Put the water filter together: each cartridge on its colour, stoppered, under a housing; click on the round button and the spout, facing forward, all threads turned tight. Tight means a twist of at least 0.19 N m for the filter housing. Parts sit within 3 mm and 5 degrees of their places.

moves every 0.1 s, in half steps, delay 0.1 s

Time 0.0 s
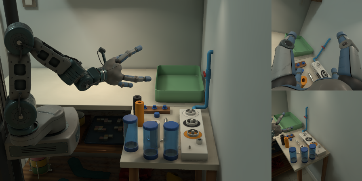C523 R497636614577507563559529425160t500407658i593500658m500593658r407500658e401584549

hold
R500494500
R500480500e498482500
R500464500e500464500
R500450500e498454500
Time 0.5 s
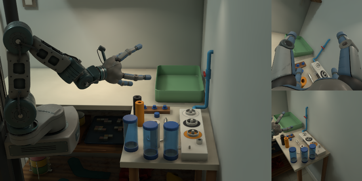C523 R497633614577507563559529425160t500407658i593500658m500593658r407500658e400582549

R500448500e492454499
R500452500e496456499
R500460500e502458500
R500474500e514460502
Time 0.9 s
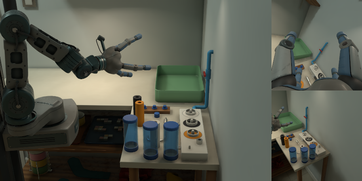C523 R497623614577507563559529425160t500407658i593500658m500593658r407500658e399573549

R500488500
hold
hold
hold
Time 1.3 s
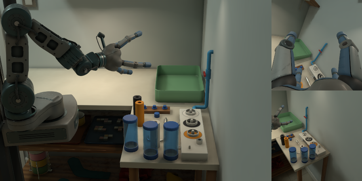C523 R497620614577507563559529425160t500407658i593500658m500593658r407500658e401568549

hold
hold
B505500507
B514500520
B522501533
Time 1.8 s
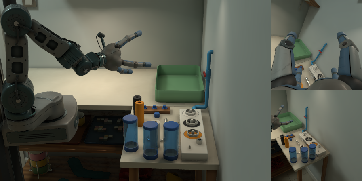C523 R497620615577507564559529425160t500407658i593500658m500593658r407500658e402568550

B522501534
B514500520
hold
hold
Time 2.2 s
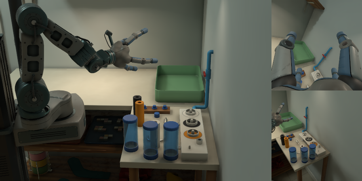C523 R503620625571507570566529430160t500407658i593500658m500593658r407500658e413568552

hold
hold
hold
hold
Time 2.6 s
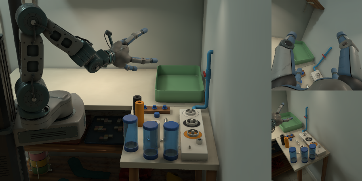C523 R503620625571507570565529430160t500407658i593500658m500593658r407500658e413568552

R503516508492502501500t500503500i498500500m500498500r502500500
R507534514482502503500t500509503i487500504m500487504r513500504
R507544518476502506500t500504500i496500500m500496500r504500500
R507546518474502506500t500508499i492500499m500492499r508500499e506500506
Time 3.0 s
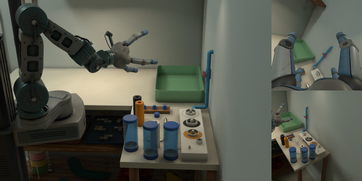C523 R503624626572512569565525428160t500411658i590500659m500590659r410500659e413568553

R503546516472504506500t500508498i494500498m500494498r506500498e523496487
R503542516470504506500t500510499i491500499m500491499r509500499e548494471
R507542512470502506500t500510499i490500499m500490499r510500499e568496474
R509542511470502504500t500510501i486500502m500486502r514500502e568498492
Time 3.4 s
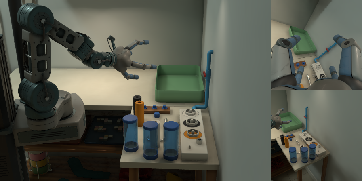C523 R504634629572528564563513423139t500421657i580500658m500580658r420500658e418568551

R507544510468502506500t500524500i465500499m500465499r535500499e557500508
R501546510464502506500t500509500i493500499m500493499r507500499e549500519
R498548506464502506500t500503499i501500498m500501498r499500498e546500527
R496550506464502506500t500505499i493500498m500493498r507500498e542500531
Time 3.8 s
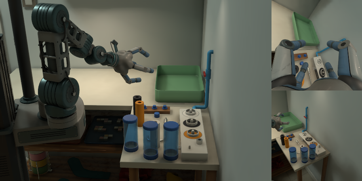C523 R505643631571544555562498422094t500441658i555500658m500555658r445500658e431567551

R494548504462500508500t500515499i477500497m500477497r523500497e534502534
R492544502462500508500t500505500i495500500m500495500r505500500
R492542497462500508500t500501500i499500500m500499500r501500500
R490540497463498510500t500504501i500500501m500500501r500500501
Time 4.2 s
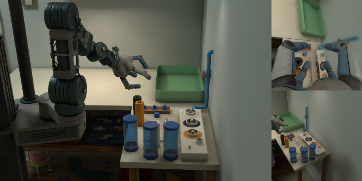C523 R504654632568560541563481425077t500449657i546500656m500546656r454500656e438567558

R490536497463496510500t500509499i486500498m500486498r514500498
R490532495465496512500t500504500i496500500m500496500r504500500
R488528493467498512500t500505500i497500500m500497500r503500500
R486526493469498510500t500508499i491500498m500491498r509500498
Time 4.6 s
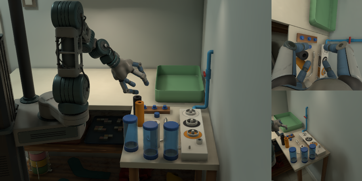C523 R502662630563574525566466433068t500454657i542500656m500542656r458500656e442568565

R490520493476498507500t500503501i499500501m500499501r501500501
R494512494484498505500t500507498i488500497m500488497r512500497
R496506496t500499501i504500502m500504502r496500502
R498502500i504500501m500504501r496500501
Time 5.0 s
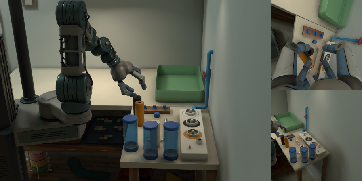C523 R500666628558581512569459441058t500460657i537500656m500537656r463500656e444569571

hold
hold
hold
R498528500
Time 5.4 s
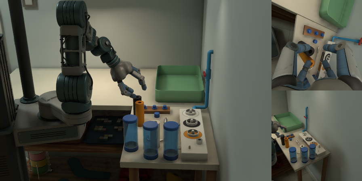C523 R499667628558581511570459441063t500459658i541500657m500541657r459500657e444569571

R496554500
R498566500
R500558500
R500542498
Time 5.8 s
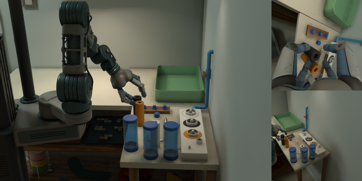C523 R499677628558581511569458441063t500459658i541500657m500541657r459500657e445571578

R498526498500498502500
hold
R500502500
hold
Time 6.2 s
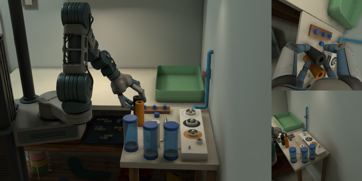C523 R499682628557581512570459442063t500459658i541500657m500541657r459500657e446572583

Rt500507499i495500500m500495500r505500500
Rt500513499i489500500m500489500r511500500
Rt500512500i489500500m500489500r511500500
Rt500511500i489500500m500489500r511500500
Rt500501500i498500500m500498500r502500500
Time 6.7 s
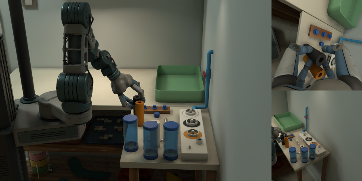C523 R499682628557581512570459442044t500470657i533500657m500533657r467500657e446572583

Rt500504497i494500497m500493497r507500497
Rt500508495i488500494m500486493r514500493
Rt500511495i485500493m500484492r517500492
Rt500510496i487500495m500485494
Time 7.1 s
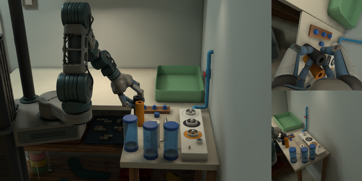C523 R499682628557581512570459442039t500471656i528500656m500529657r470500657e446572583

Ri488500495m500486494
hold
hold
R500468500
R500434500
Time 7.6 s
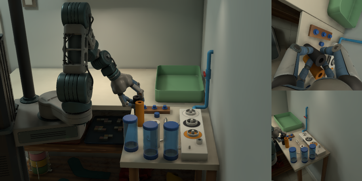C523 R499682628557581512570459442038t500472656i527500656m500529656r470500657e446572583

R500404500
R502392498498500502500
R508388498
R519396491e512492441
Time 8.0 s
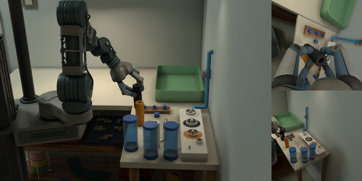C523 R499664628557582512571459442038t500472656i527500656m500529656r470500657e444568569

R549428477498502502500e513496455
R582464461
R599486452
R601494450500500500500i489499495r516499493
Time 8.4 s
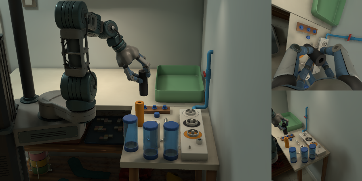C523 R509649624555583510571460442038t500472656i527500656m500529656r470500656e445567559

R603500449i489499495m499486494r516499493
R605504447500500500500i489499495m499486494r516499493
R603508447i489499495m499486494r516499493
R603516449502500500500i489499496m499486495r516499493
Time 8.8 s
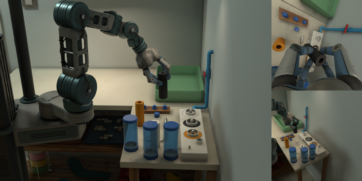C523 R530649613554583510571461442038t500472656i527500655m500529656r471500656e446567562

R599528452500500502500i489499496m499486495r516499493
R593540452i489498496m499486494r516498493
R578558463i489498496m499486494r516498493
R556570472500500500500i489498496m499486494r516498493
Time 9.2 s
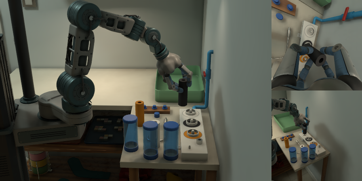C523 R550654603553584510572462442038t500472656i527500656m500529656r471500656e457569567

R531562486i489498495m499486494r516498493
R512542495i489498495m499486494r516498493
R500520502i489498496m499486494r516498493
R498506502i489498496m499486494r516498493
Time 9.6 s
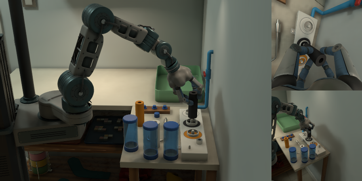C523 R558666599552585510572462442038t500472656i527500655m500529656r471500656e467573569

Ri489498496m499486494r516498493
Ri489498496m499486494r516498493
Ri489498496m499486494r516498493
R498502500i489498496m499486494r516498493
R496504502502500500500i489498496m499486494r516498493
R494506504i489497496m499486494r516497493
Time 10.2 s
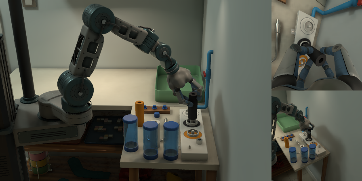C523 R558667599553584510572462442038t500472656i527500656m500529656r471500656e467573569

R496508502i489497496m499486494r516497493
R498510500i489497496m499486494r516497493
R500512500i489497496m499486495r516497493
R500512500i489497496m499487495r516497493
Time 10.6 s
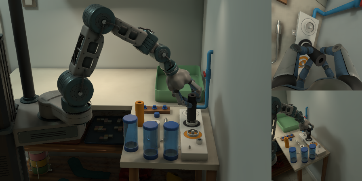C523 R557669599553584510572462442038t500472656i527500656m500529656r471500656e468573570

R500512500i489497496m499487495r516497493
R500510500i489497496m499486494r516497493
R500510500i489497496m499486495r516497493
R500510500i489497496m499486495r516497493
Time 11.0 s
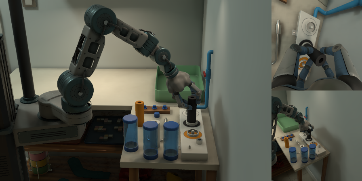C523 R557671599553584510572462442038t500472656i527500656m500529656r471500656e469574570

R500512500i489497496m499487495r516497493
R500512500i489497496m498487494r517497493
R500512500i490497496m498486494r517497492
R498514500t500510496i490497496m498487495r516497493
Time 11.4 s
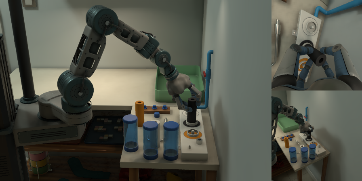C523 R558673599553584510572462442038t500472656i527500656m500529656r471500656e470575571

R500500500i489497496m498487495r516497493
Rt500509497i489497496m499487495r516497493
Rt500510496i489497496m499487495r516497493
Ri490497496m498487495r516497493
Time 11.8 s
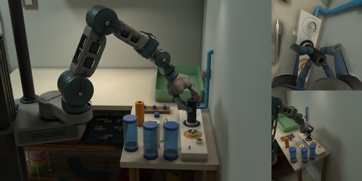C523 R558674599553584510572462442037t500472656i527500656m500529656r471500656e470575571

Ri490497496m498487495r516497493
Ri490497496m498487495r516497493
Rt500507497i493498497m499491496r511498495
Rt500502499i498499499m500497499r503499499
R500502500t500499500i501500500m500501500r499500500
Rt500497500i503500500m500503500r497500500
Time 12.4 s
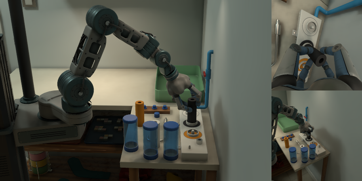C523 R557674599553584510572462442039t500471656i528500656m500529656r470500656e470575571

Rt500494500i506500500m500505500r495500500
Rt500488501i512500501m500511501r489500501
Rm500509501r491500501
Rt500494501
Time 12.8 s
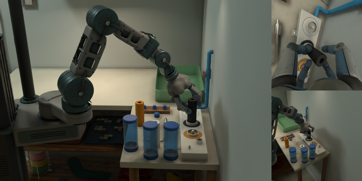C523 R557674599553584510572462442056t500462657i537500657m500537657r462500657e470575571

hold
R500484500
R498456500500502500500
R478440505500504500500
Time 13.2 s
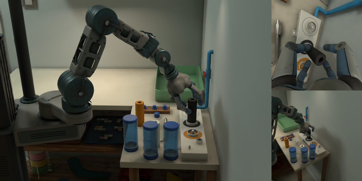C523 R558672599553584510572462442063t500459657i541500657m500541657r459500657e470574571

R447442515500506498500m500501500
R415460521500508498500
R397482526500508498500
R391498527
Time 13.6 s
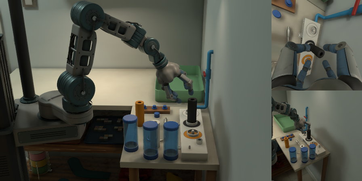C523 R545661603555583508568461438064t500459657i541500657m500541657r459500657e458570568

R390504529498504500500
R390504529498506500500
R390506529500506500500e467498480
R393512527500506498500e471500490
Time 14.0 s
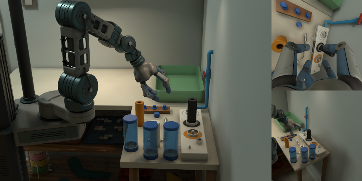C523 R522661609556583506566460436064t500459657i541500657m500542657r459500657e447567563

R395516525500508498500e482502503
R417522523500508498500
R449524515500508500500
R474520506500506500500
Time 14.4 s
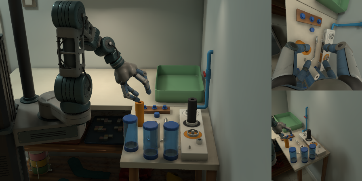C523 R503665613558582503561459432064t500459657i541500657m500542657r459500657e443567562

hold
hold
hold
R498528502
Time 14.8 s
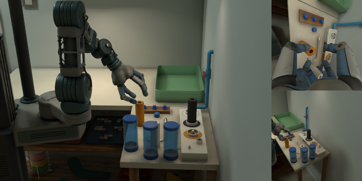C523 R501667613558582502560459431064t500459657i541500657m500542657r459500657e443568565

R498556502
R500566502e502516556
R500560500e499518552
R498544498
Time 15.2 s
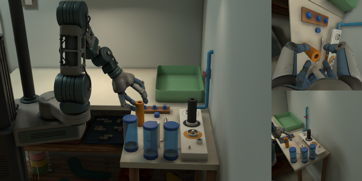C523 R501677614558582502560459431064t500459657i541500657m500542657r459500657e444569573

R500526500
R500512500
hold
hold
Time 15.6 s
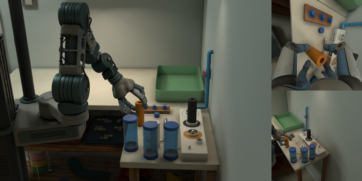C523 R501682614558582502560459431064t500459657i541500657m500542657r459500657e445571578

Rt500506500i495500500m500494500r505500500
Rt500512500i489500500m500488500r511500500
Rt500512500i489500500r511500500
Rt500512500i489500500m500488500r511500500
Rt500505500i494500500m500495500r506500500
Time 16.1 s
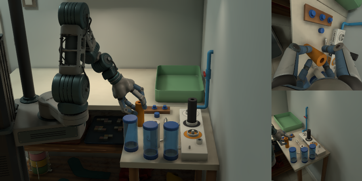C523 R501682614558582502560459431044t500469657i533500657m500532657r467500657e445571578

Rt500501500i500500501m500499500r501500500
Rt500505497i493500497m500492496r507500497
Rt500510495i486500494m500485493r514500494
Rt500513494i482500491m500481491r519500491
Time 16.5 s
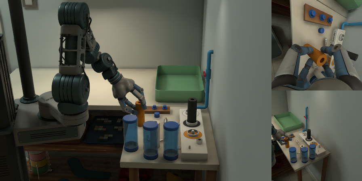C523 R501682614558582502560459431039t500472658i529500658m500530658r470500658e445571578

Ri483500492m500482492r518500492
Ri485500493
Rm500483493
hold
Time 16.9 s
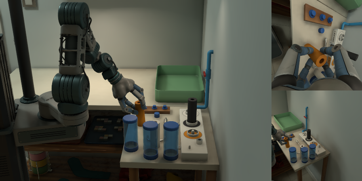C523 R501682614558582502560459431036t500473657i527500656m500528657r471500657e445571578

hold
R506472496500500502500
R515444489
R536432474500500504500
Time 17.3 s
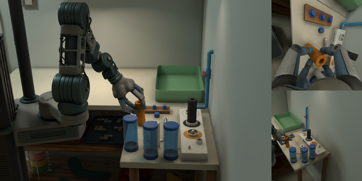C523 R501681614557582502560459431036t500473657i527500656m500528657r471500657e444571576

R558440458498500504500
R575454447498502504500
R583468443
R586480440500500502500
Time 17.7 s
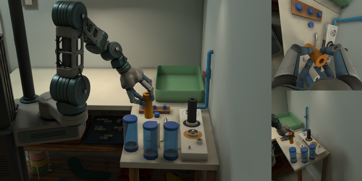C523 R512668606555584501562461431036t500473657i527500656m500528657r471500657e443568563

R586486438
R586492438500500502500
R586496438
R586498438500500502500
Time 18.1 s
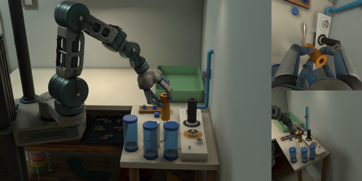C523 R530665593553585501562462431036t500473657i527500656m500528657r471500657e447568561

R584500439
R580500441
R573502447500502500500
R550506465
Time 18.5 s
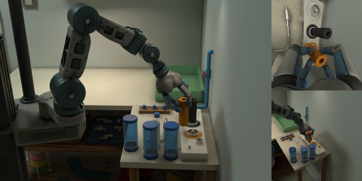C523 R548666581552586502563463431036t500473657i527500656m500528657r471500657e457571561

R527512484500500500500
R508508496
hold
hold
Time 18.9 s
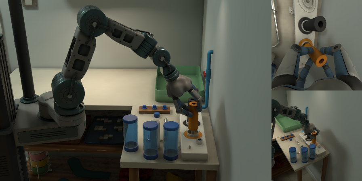C523 R555667575551586501563464431036t500473657i527500656m500528657r471500657e463573561

hold
hold
R500502502i486500494m499483493
R502506502498500502500m499483493
